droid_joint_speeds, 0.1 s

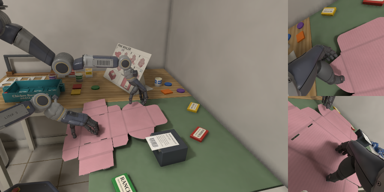R joints 0 4 -51 90 -35 -59 55, 424 43 13, 20 3 -98, 97 12 20, 85, tips 15 -3 125, 21 97 126, 4 97 126, -13 97 122, -27 94 107. L joints 10 56 -12 32 14 -64 15, 684 232 58, -20 -23 -95, -94 -24 26, 65, tips 15 -7 124, 21 -86 125, 4 -87 125, -12 -87 122, -28 -90 109. Torso joints 621. Base. Camera 579 -648 554, 14 88 -45, 99 -14 4

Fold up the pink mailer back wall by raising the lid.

[0.00, 0.00, 0.00, 0.00, 0.00, 0.00, 0.00, 0.16, 0.003, 0.035, 0.005, 0.000, -0.020, 0.005, 0.000, 0.000, 0.000, 0.000, 0.000, 0.000, 0.000, 0.000, 0.000, -0.04, 0.16, 0.05, -0.52, 0.08, 0.11, -0.10, 0.32, 0.000, 0.000, 0.000, 0.000, 0.000, 0.000, 0.000, 0.000, 0.000, 0.000, 0.000, 0.000, 0.000, 0.000, 0.000, -0.001, 0.000, 0.000, 0.00]
